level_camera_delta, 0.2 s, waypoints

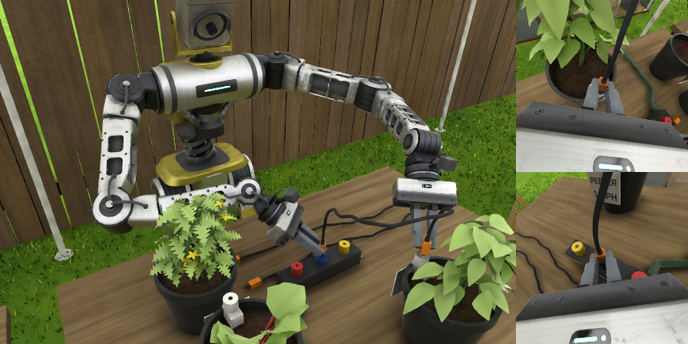R 136 583 650, 78 56 -27, -33 0 -95, 14. L 319 482 551, -13 63 -77, -99 0 16, 14. Base. Camera 668, 0 51 86, 100 1 0

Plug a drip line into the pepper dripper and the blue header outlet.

R504524493501500502486 L504531492502500499486
